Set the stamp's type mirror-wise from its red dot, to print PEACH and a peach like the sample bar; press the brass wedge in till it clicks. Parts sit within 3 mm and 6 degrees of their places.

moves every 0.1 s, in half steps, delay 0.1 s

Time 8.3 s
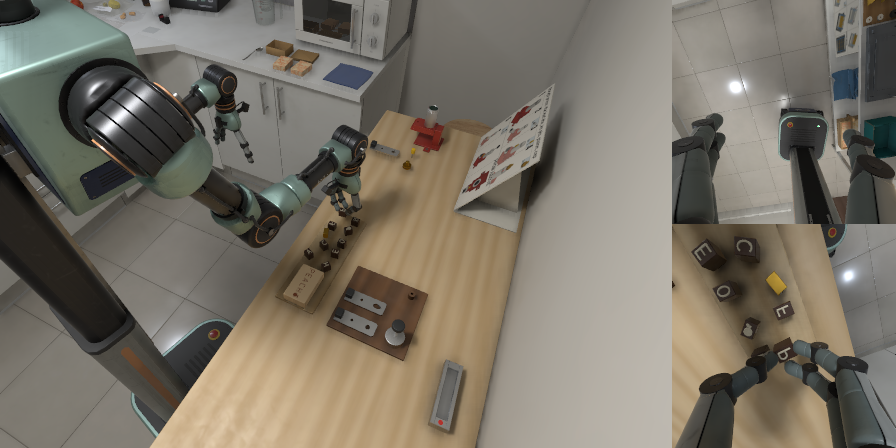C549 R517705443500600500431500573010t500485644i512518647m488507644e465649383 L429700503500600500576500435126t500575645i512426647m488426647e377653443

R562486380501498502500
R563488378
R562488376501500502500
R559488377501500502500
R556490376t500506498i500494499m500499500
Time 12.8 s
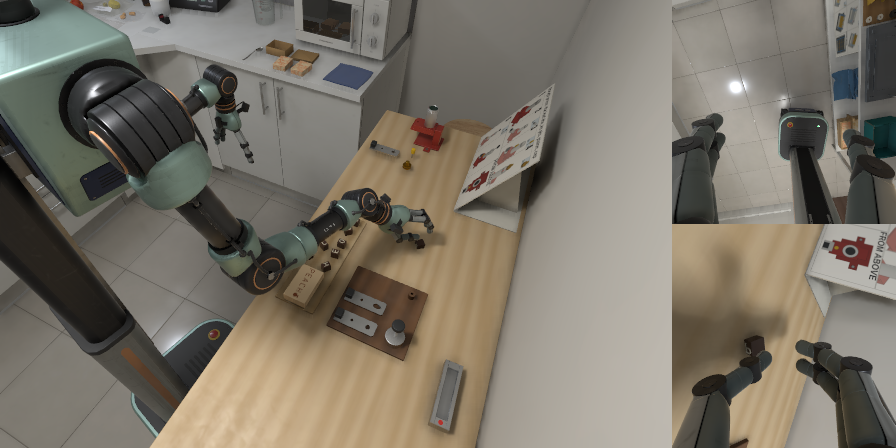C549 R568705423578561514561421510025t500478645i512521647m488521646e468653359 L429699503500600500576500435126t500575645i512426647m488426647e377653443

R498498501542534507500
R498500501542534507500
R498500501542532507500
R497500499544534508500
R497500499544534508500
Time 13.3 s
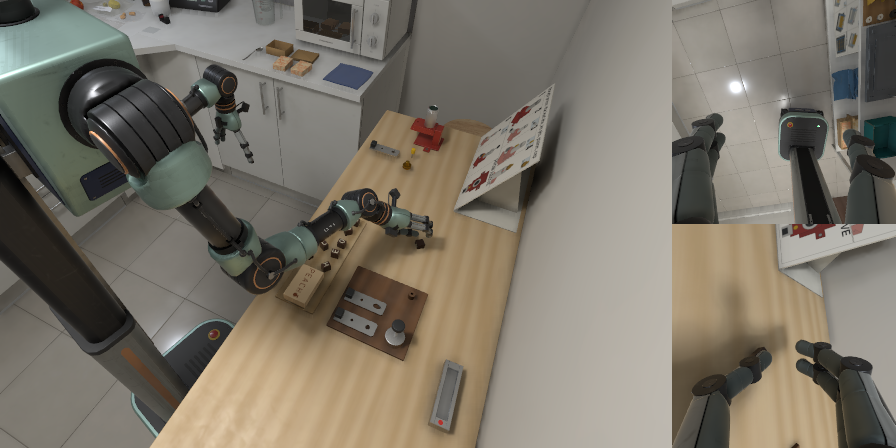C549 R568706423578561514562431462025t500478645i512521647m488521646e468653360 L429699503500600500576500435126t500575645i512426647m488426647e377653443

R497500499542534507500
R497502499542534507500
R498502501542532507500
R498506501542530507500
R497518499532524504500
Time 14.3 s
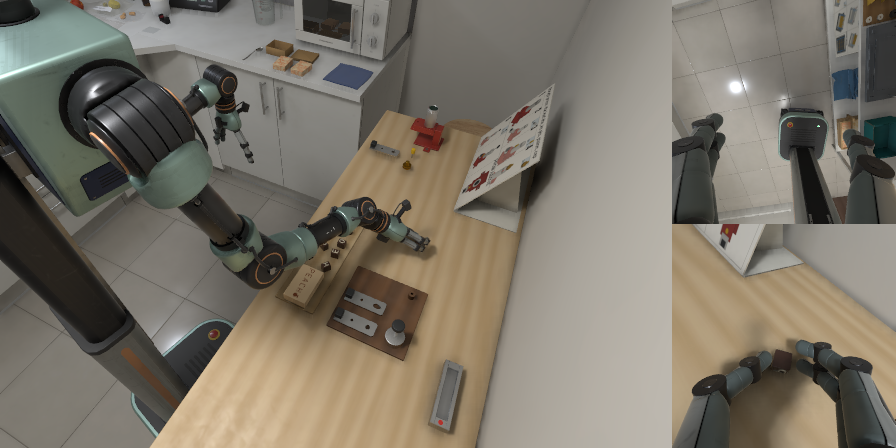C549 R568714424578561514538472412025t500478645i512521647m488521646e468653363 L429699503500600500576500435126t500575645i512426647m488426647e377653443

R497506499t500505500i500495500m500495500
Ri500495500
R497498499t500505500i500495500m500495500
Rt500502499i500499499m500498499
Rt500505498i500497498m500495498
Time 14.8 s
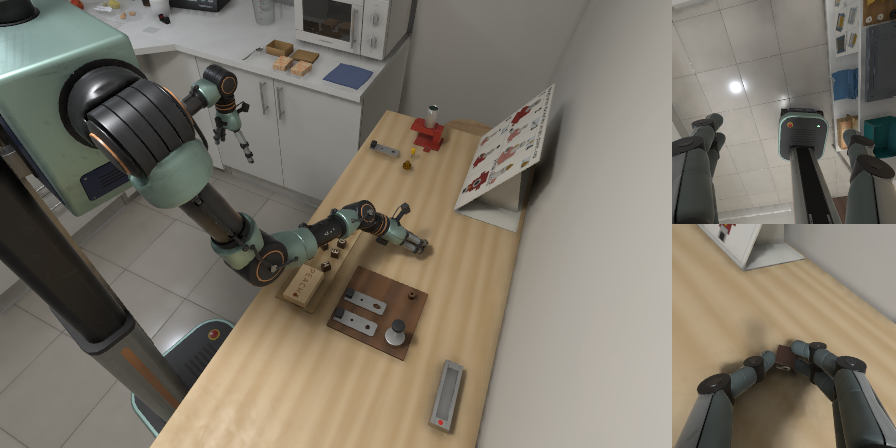C549 R568717423578561514538472412017t500482646i512516647m488517647e468653364 L429699503500600500576500435126t500575645i512426647m488426647e377653443

Rt500509496i500495498m500492497
R497494499t500509496i500494498m500491497
R499476498t500509497m500490497
R499456498i500497499
R495442498495498504500
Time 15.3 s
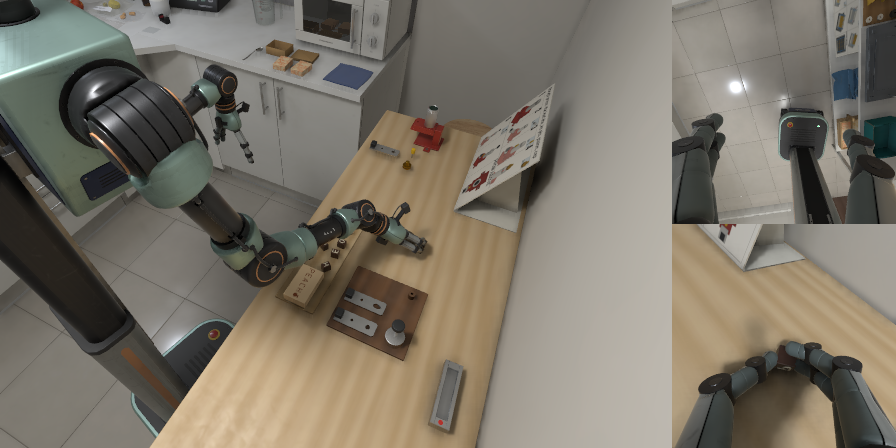C549 R568715423577562514538472412011t500485644i512509644m488517647e468653363 L429699503500600500576500435126t500575645i512426647m488426647e377653443

R490442496487494510500m500488496
R482460492473488517500
R475482486461482526500
R471492486457478532500
R471496488458476536500
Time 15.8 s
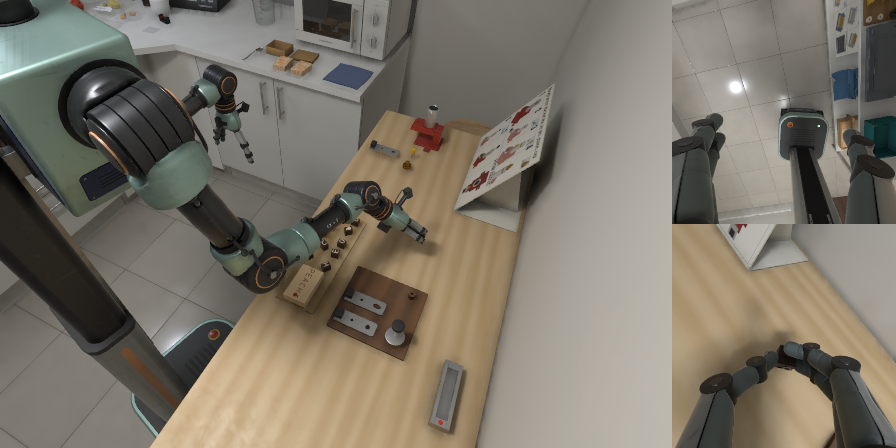C549 R565705421568573508549462422010t500485645i512508644m488518647e469652360 L429699503500600500576500435126t500575645i512426647m488426647e377653443

R471498486458474536500
R471496486461472537500
R471498486464472538500
R473496485466472539500
R473498485467472541500
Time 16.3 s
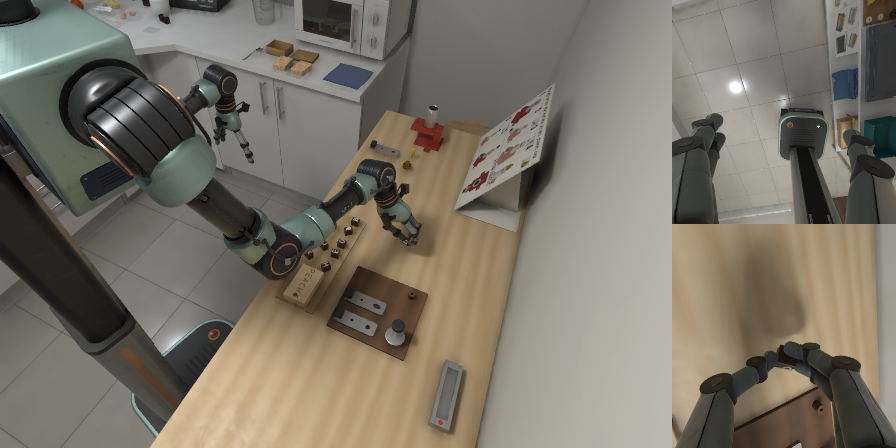C549 R557705418541591491578460452010t500485645i512508644m488518647e476649366 L429699503500600500576500435126t500575645i512426647m488426647e377653443

R471498486470470542500
R471498486472470543500
R470498484476470546500
R471500486478470548500
R473504485481470544500
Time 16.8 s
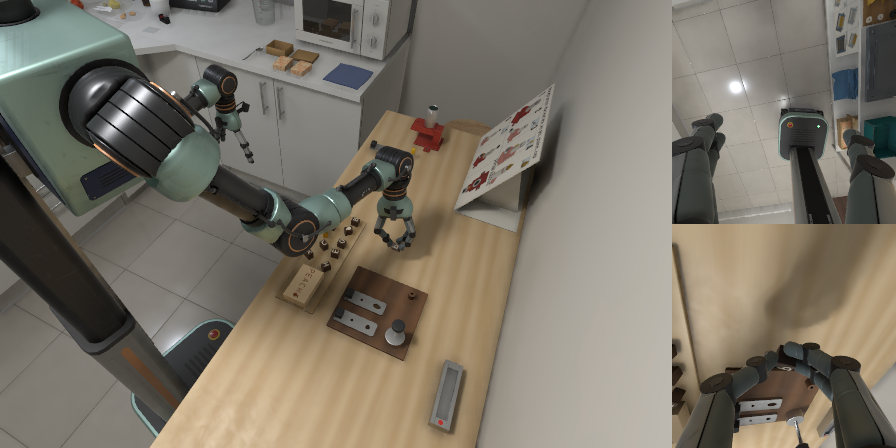C549 R549705414509596473598486484010t500485645i512508644m488518647e484643376 L429699503500600500576500435126t500575645i512426647m488426647e377653443

R477518490484476536500
R484532491489484526500
R490536496495492515500
R495534498
R496524500
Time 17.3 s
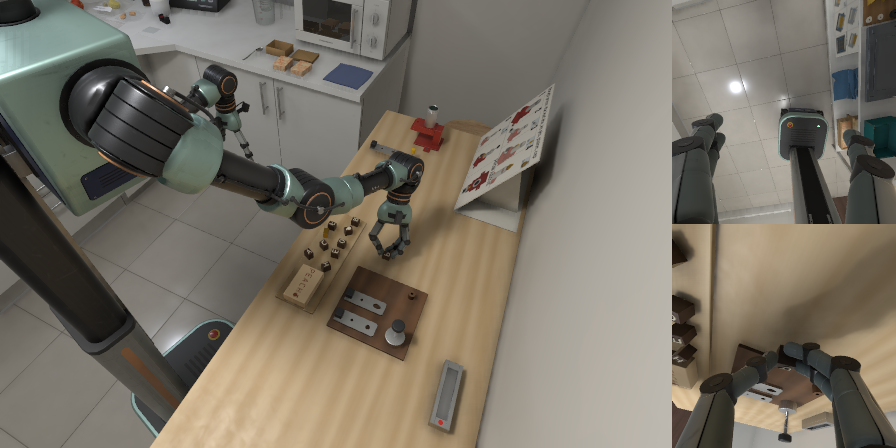C549 R544711411488591461599514503010t500485645i512508644m488518647e491635386 L429699503500600500576500435126t500575645i512426647m488426647e377653443

R497514499i500499500m500487495
hold
hold
hold
R497500497t500505498m500490497
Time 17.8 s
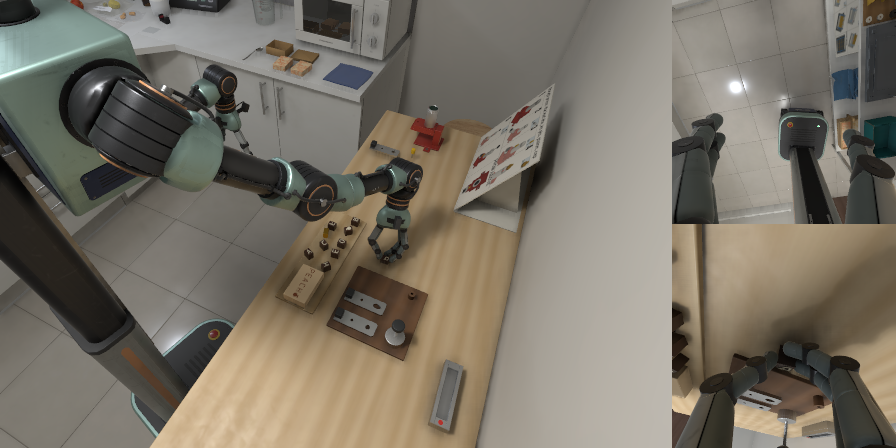C549 R544715411488591461599515503010t500485645i512507644m488517647e492633388 L429699503500600500576500435126t500575645i512426647m488426647e377653443

Rt500502499m500497499
R497500497t500499500i500501500m500501500
Rt500498500i500503500m500502500
R497498499t500497500i500504500m500503500
R497490499t500497500i500504500m500503500
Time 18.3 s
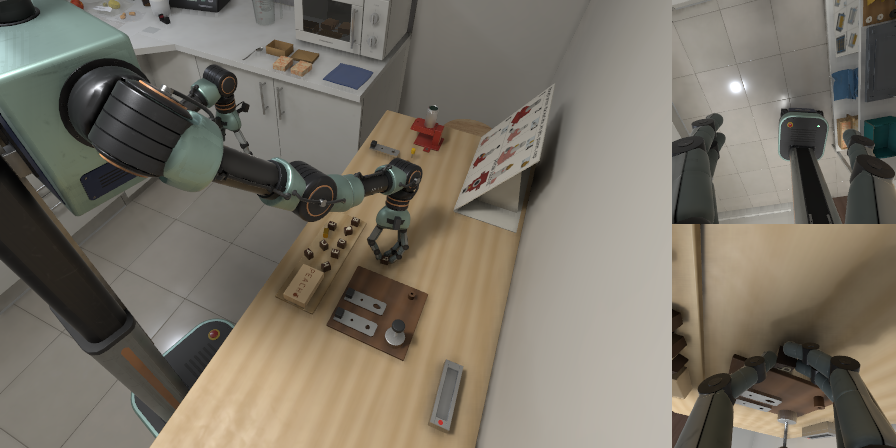C549 R544716411488591461599514503013t500483645i512508644m488519647e492633388 L429699503500600500576500435126t500575645i512426647m488426647e377653443

R497474499
R499460496504500499500t500498500i500507502m500501500
R497464493515500494500i500507502m500499499
R496474489527500491500t500498500i500507502
R495482487532500489500m500499500
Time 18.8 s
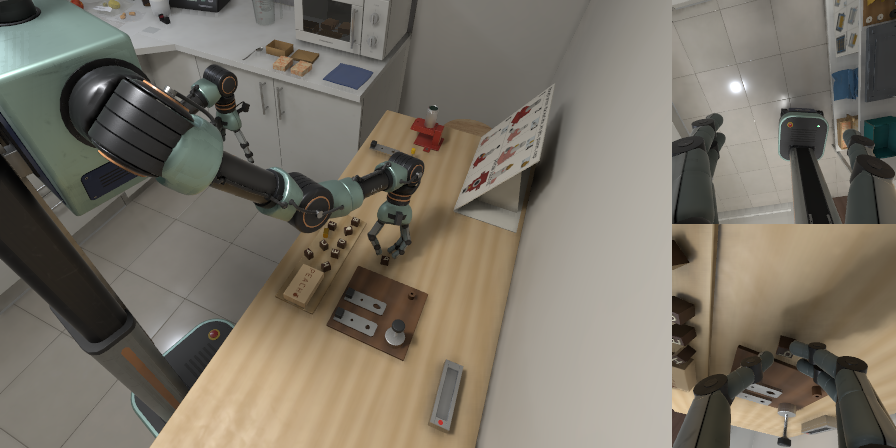C549 R544711411489592463599513503020t500480645i512514645m488521647e489638382 L429699503500600500576500435126t500575645i512426647m488426647e377653443

R497484488535500490500t500499501i500503501
R496488491535500490500
R496490491533500491500
R496494495523500493500
R497496497511500496500
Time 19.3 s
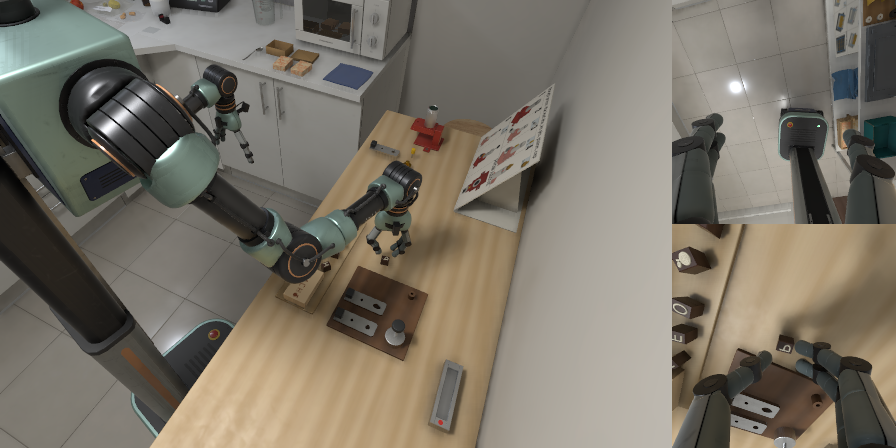C549 R544707409499600495600502506024t500478646i512520646m488520647e485645359 L429699503500600500576500435126t500575645i512426647m488426647e377653443

hold
hold
R498500501
R499510507501496502500
R496520512501492502500
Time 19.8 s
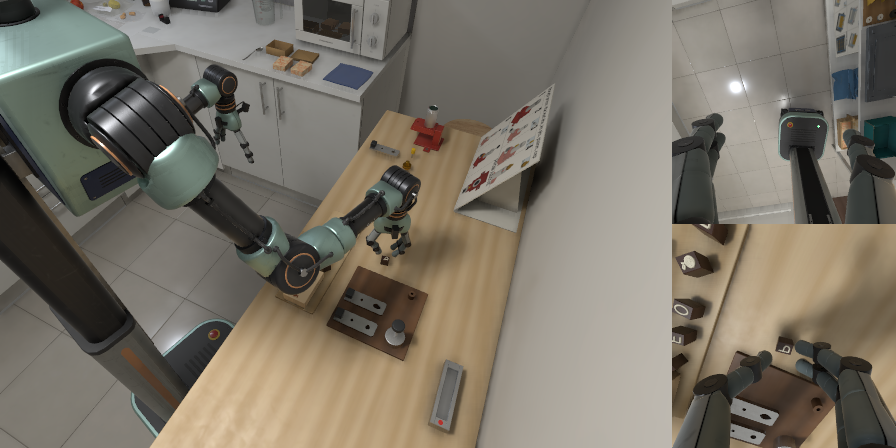C549 R543707409501600500600499506024t500478646i512520646m488520647e484646355 L429699503500600500576500435126t500575645i512426647m488426647e377653443

R496526510
R495528504
R497520499
R497514499t500505500i500496500m500496500
R497508499t500506500i500495500m500495500
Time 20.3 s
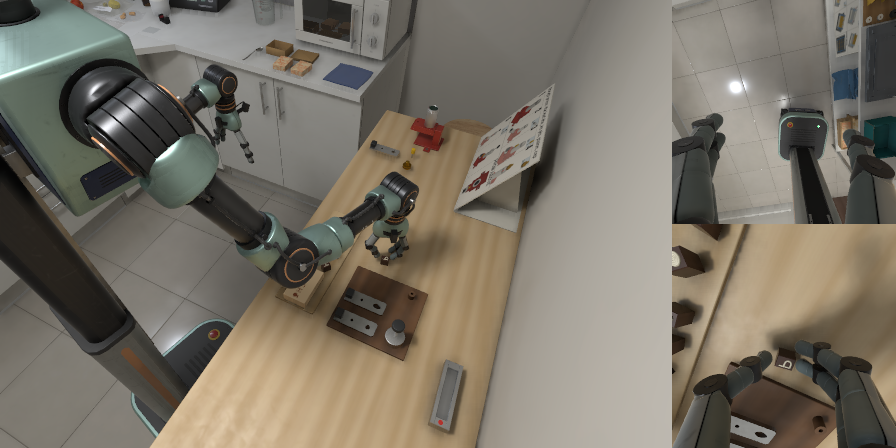C549 R543713411499600500600501509024t500478646i512520646m488520647e483646359 L429699503500600500576500435126t500575645i512426647m488426647e377653443

Rt500506500m500495500
R498500501t500501500i500495500m500498500
Rt500503499i500499500m500498499
Rt500507497i500497499m500494498
Rt500511496i500495498m500491497
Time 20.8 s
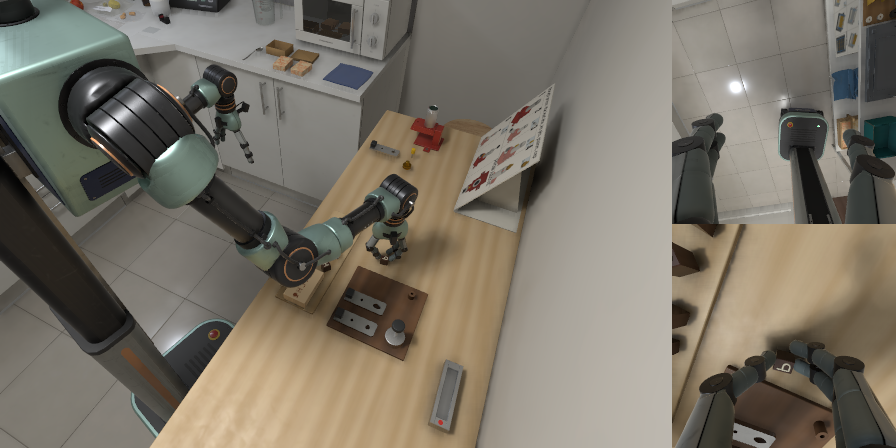C549 R543715411500600500600500509016t500483646i512514647m488517647e483646359 L429699503500600500576500435126t500575645i512426647m488426647e377653443

R497494499t500511496i500494498
R497474499i500495498m500489496
R500452494m500488496
R509438479i500498499m500487495
R519438456500502500500m500487496
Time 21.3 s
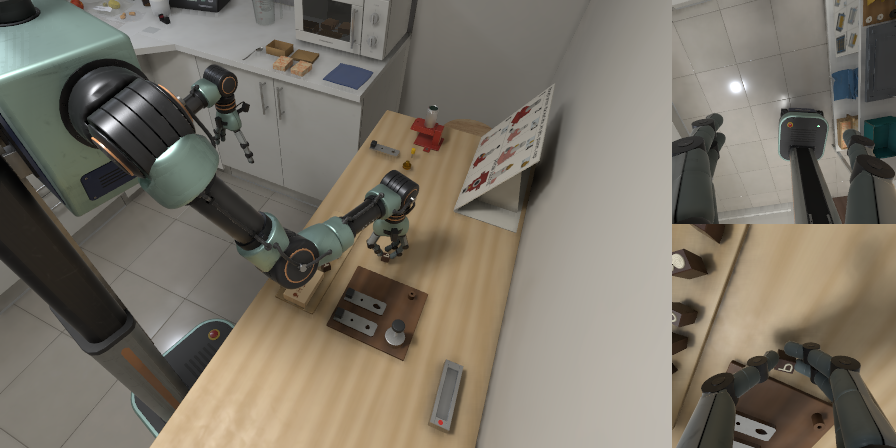C549 R543710411500600500600500509010t500486645i512508644m488518647e484646358 L429699503500600500576500435126t500575645i512426647m488426647e377653443

R533442426499504498500
R543448399499506498500
R543462381499506498500
R540476374499506498500
R531488369499506498500
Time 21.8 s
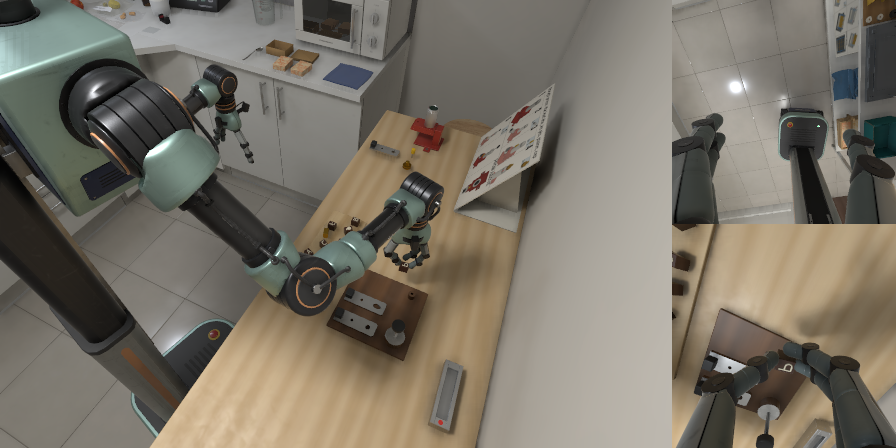C549 R553697390501600500600499506009t500486645i512507644m488518647e492637337 L429699503500600500576500435126t500575645i512426647m488426647e377653443

R525494365500506500500
R520502367500506500500
R521506364499506498500
R517510366499506498500
R517512364499506498500
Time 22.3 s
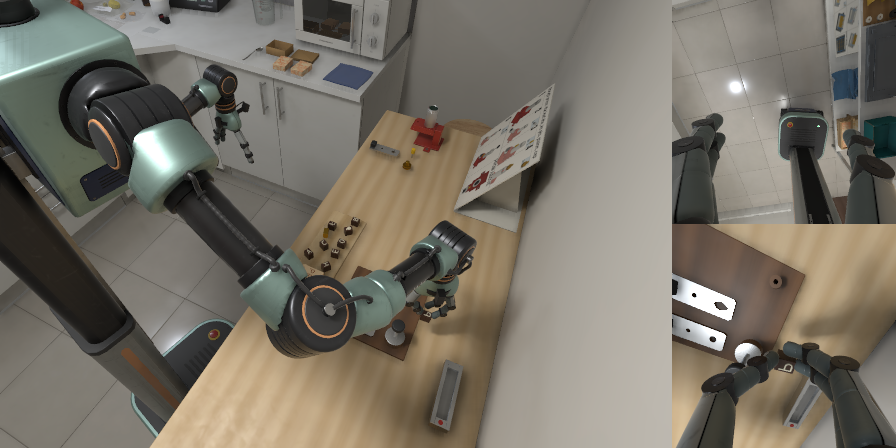C549 R560697356502600499600498500009t500486645i512507644m488518647e497615311 L429699503500600500576500435126t500575645i512426647m488426647e377653444

R513514372499506498500
R510514384499506496500
R506512403
R504510423499504498500
R502506445m500486495
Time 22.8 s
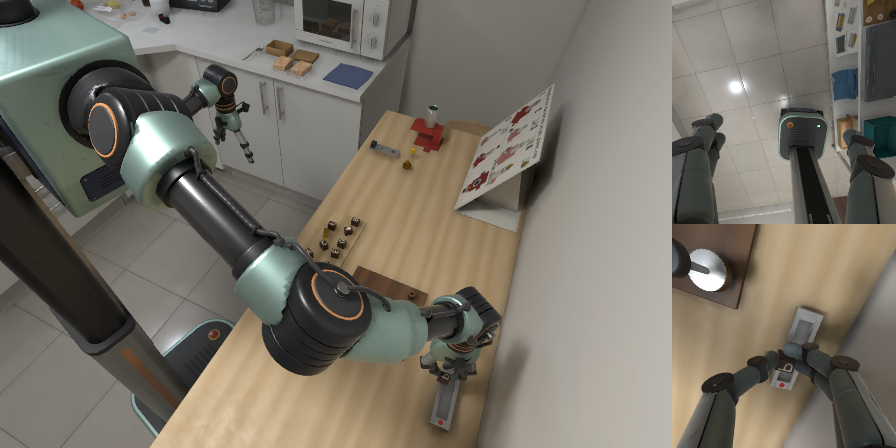C549 R565701324504600498600496495009t500486645i512507644m488518647e499598304 L429699503500600500576500435126t500575645i512426647m488426647e377653444

R499504466
R498502484
R496500495
R496500500
R496500500
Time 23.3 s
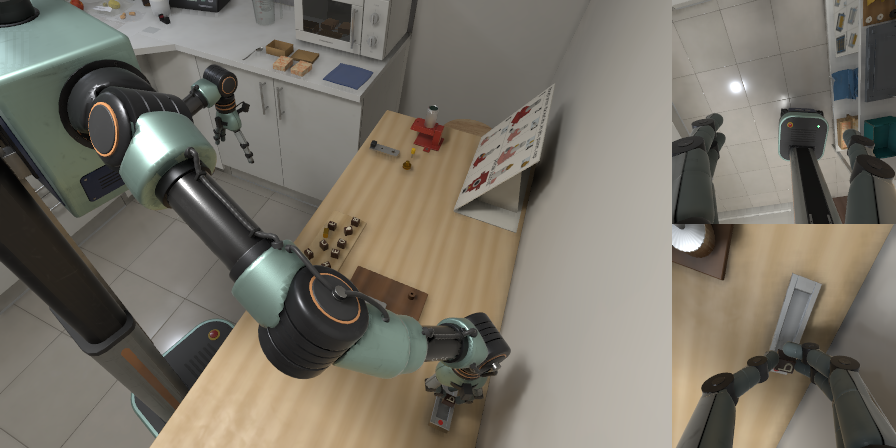C549 R566703316505600498600495494009t500486645i512507644m488518647e498599303 L429699503500600500576500435126t500575645i512426647m488426647e377653444

hold
R497498497
hold
hold
hold
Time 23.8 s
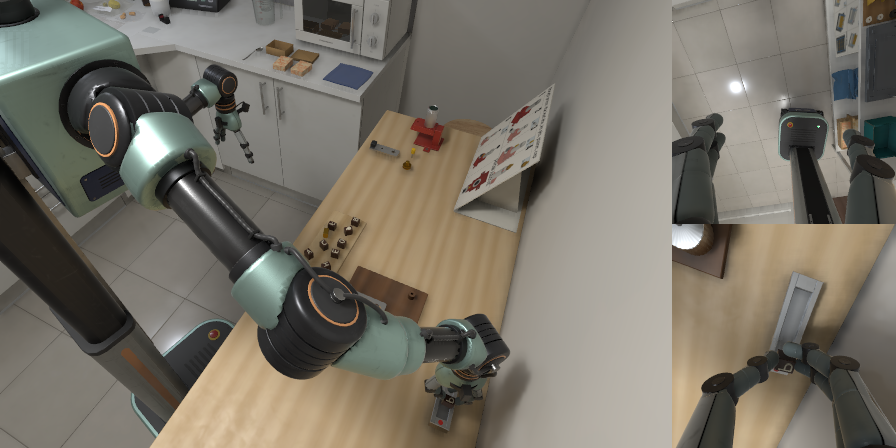C549 R566703315504600498600495494009t500486645i512507644m488518647e498600303 L429699503500600500576500435126t500575645i512426647m488426647e377653444

hold
hold
R496496500
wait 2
R493496492
R489498483
R488498481
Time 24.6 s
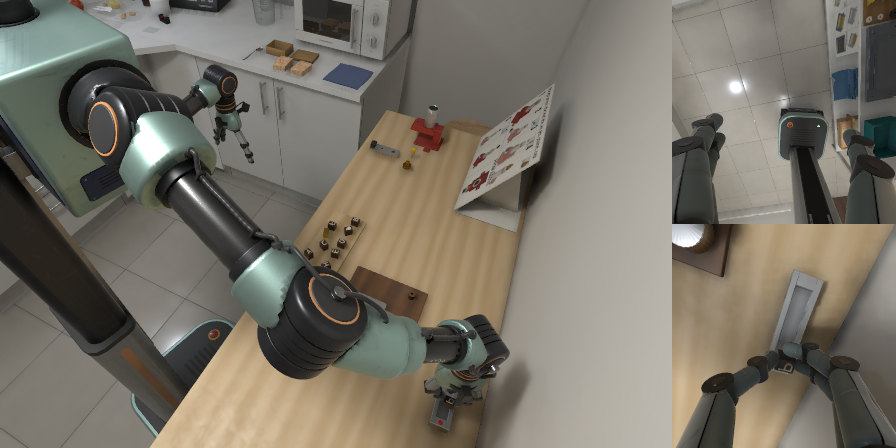C549 R565703314504600498600495494009t500486645i512507644m488518647e498599303 L429699503500600500576500435126t500575645i512426647m488426647e377653444

R490500485503500501500
R494506490
R495514498t500507497m500485494
R496518500
R496518500
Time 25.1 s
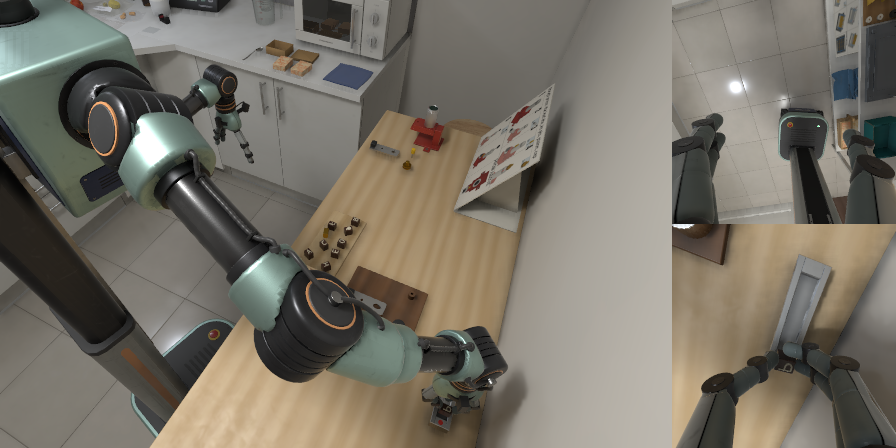C549 R564706312504600499600496494009t500486645i512507644m488518647e497601303 L429699503500600500576500435126t500575645i512426647m488426647e377653444

R496514500
R496510500
R497506497
R494506496
hold
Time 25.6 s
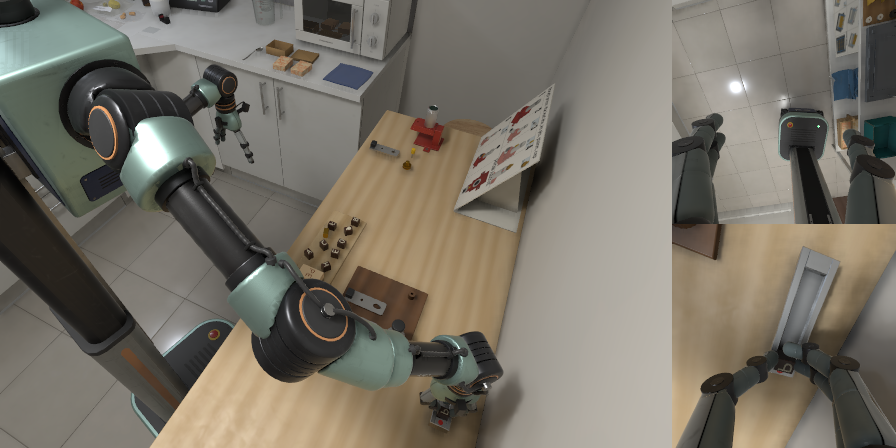C549 R564710311504600499600496494010t500485645i512507644m488517647e495607304 L429699503500600500576500435126t500575645i512426647m488426647e377653444

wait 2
R496498500t500504499m500493498
Rt500499500m500499500
Rt500498500i500502500m500501500
Rt500497500i500503500m500502500
Rt500496500i500505501m500503500
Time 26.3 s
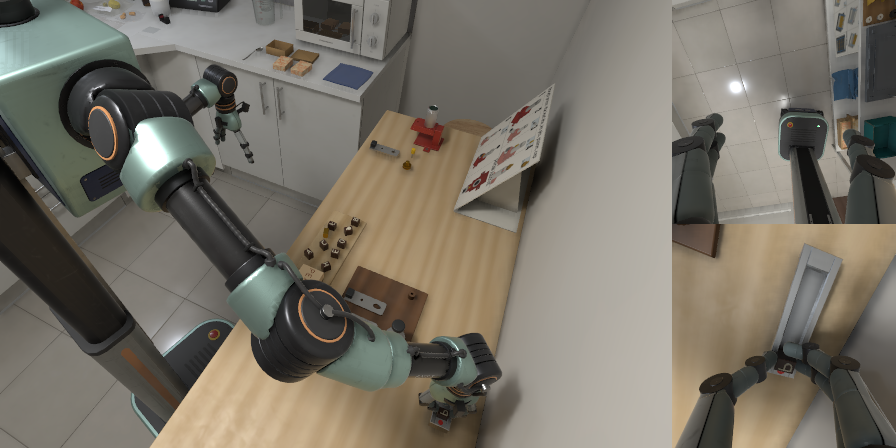C549 R564710311504600499600496494013t500484645i512508644m488519647e495608304 L429699503500600500576500435126t500575645i512426647m488426647e377653444

R497490499m500503500
R498472501i500503500m500503499
R499456509499496498500t500498500i500506501m500500499
R501458545498476501500i500507502m500499500
R506466584499456503500i500506502m500498500
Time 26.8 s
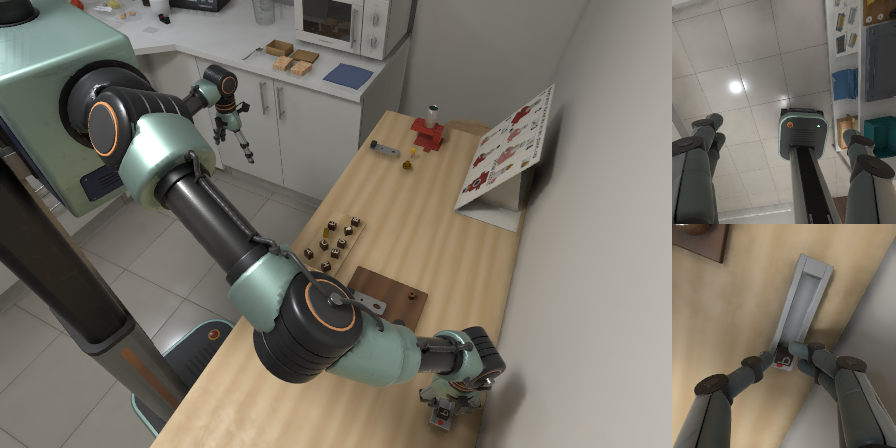C549 R564705313504600498600495497021t500480645i512514645m488522646e497601303 L429699503500600500576500435126t500575645i512426647m488426647e377653444

R510476610499444503500i500504501
R507480624498434501500
R495486627498430501500
R482488628498424501500i500501500
R468492625498422501500
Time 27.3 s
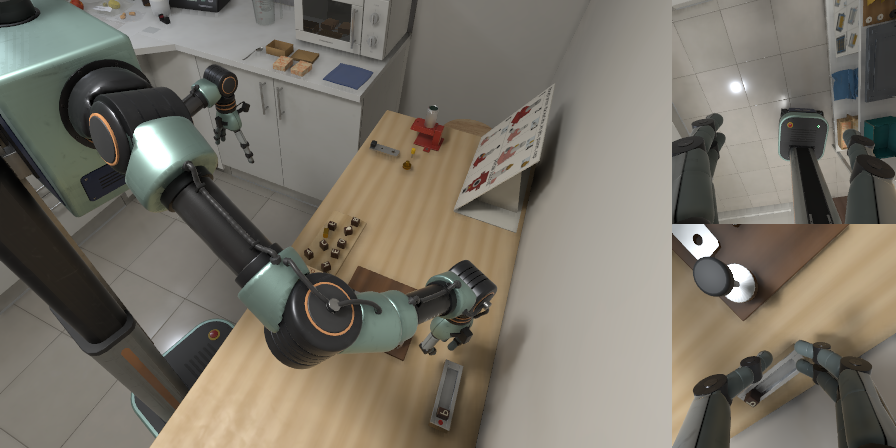C549 R565700343503600499586498551024t500479645i512519646m488521647e498609308 L429699503500600500576500435126t500575645i512426647m488426647e377653444

R458496620499420503500
R449498620499420503500
R442500618499418503500
R436502614498418501500
R432504609498420501500
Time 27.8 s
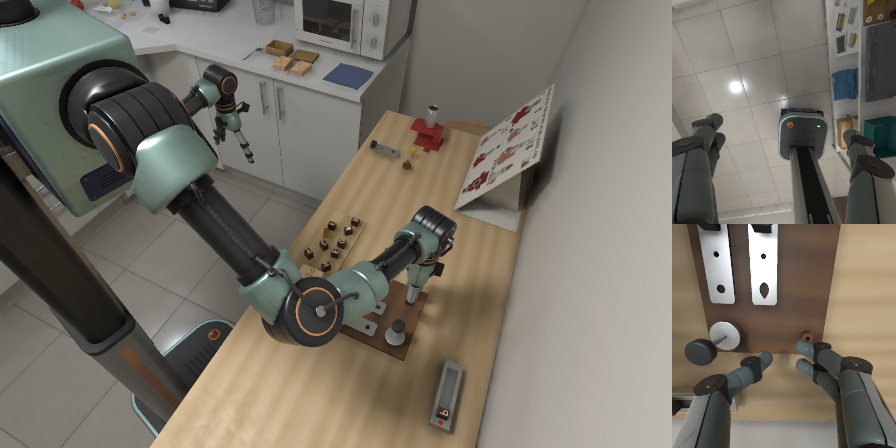C549 R553700374502600499530500595024t500479645i512520646m488521647e493628321 L429699503500600500576500435126t500575645i512426647m488426647e377653443

R422506607501420502500
R416508596501422502500
R407510589499422503500
R401512581499426503500
R405512568501434502500
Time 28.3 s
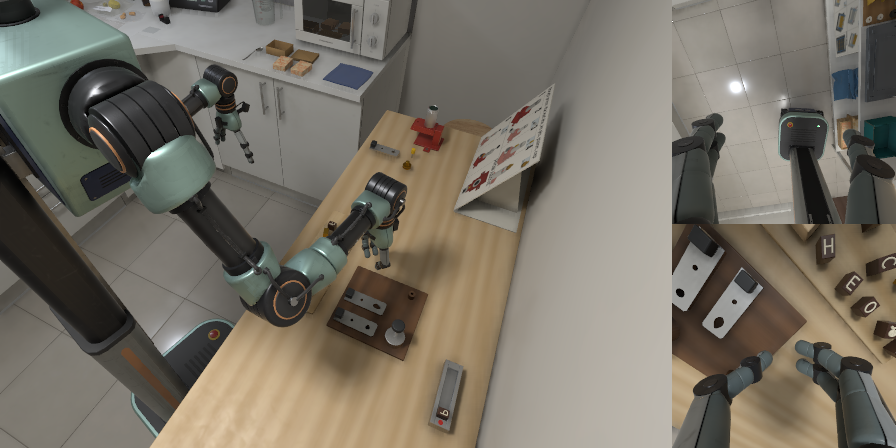C549 R532703400501600499460501591024t500479645i512520646m488521647e481645339 L429699503500600500576500435126t500575645i512426647m488426647e377653443

R411512553500444500500
R427510538500456500500
R439508531500466500500
R459504521500478500500
R475502512501486502500
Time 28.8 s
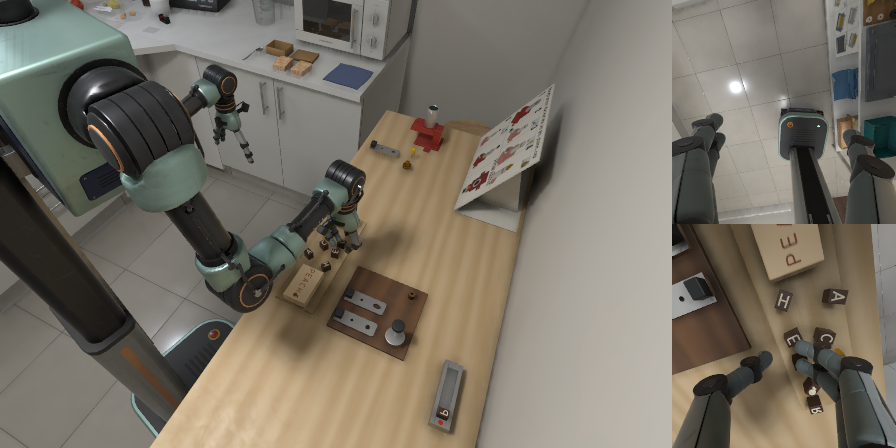C549 R512706412501600500425501566024t500479645i512520646m488521647e463654351 L429699503500600500576500435126t500575645i512426647m488426647e377653443

R489504504
R496504501500498500500
hold
hold
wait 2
R499500498
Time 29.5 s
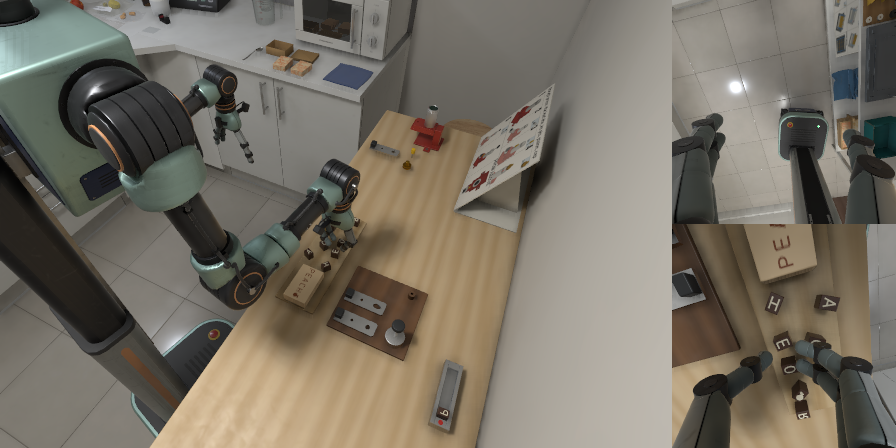C549 R510706414500600500422500563024t500479645i512520646m488521647e459655353 L429699503500600500576500435126t500575645i512426647m488426647e377653443

hold
R499500498
hold
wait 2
R499514498
R500528496
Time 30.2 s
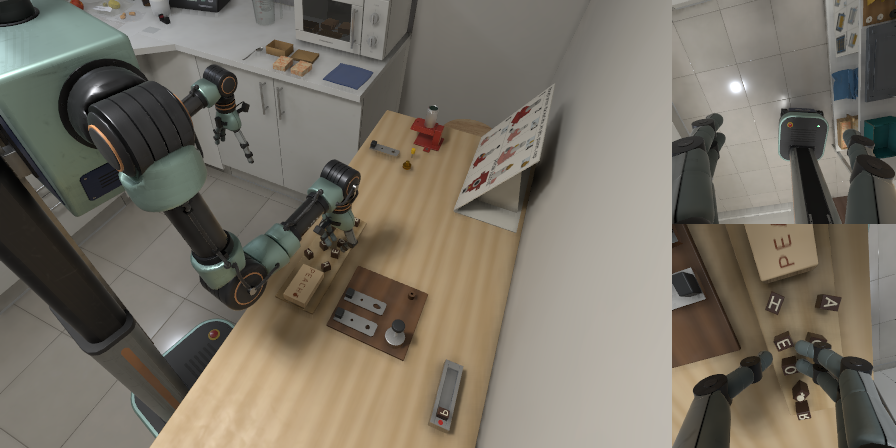C549 R511707414500600500422500563024t500479645i512520646m488521647e460655353 L429699503500600500576500435126t500575645i512426647m488426647e377653443

R500530496
R499520498t500504500i500497500m500496500
R497512499t500505500i500496500m500495500
R497504499t500505500m500495500
Rt500505500i500496500m500495500
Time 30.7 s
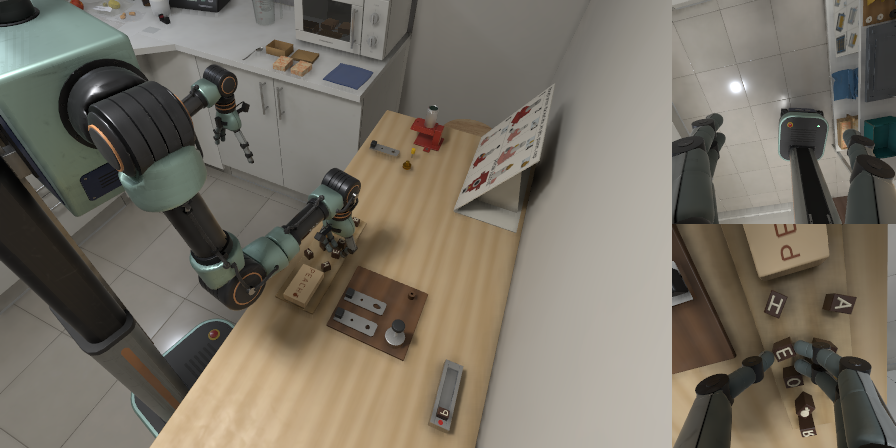C549 R511713413500600500422500563019t500482645i512518646m488518647e459655353 L429699503500600500576500435126t500575645i512426647m488426647e377653443

Rt500502500i500499500m500499500
Rt500505498i500496499m500497499
Rt500509496i500493497m500495497
R498496501t500510496i500491497m500494498
R498476501t500510496i500489496m500494498
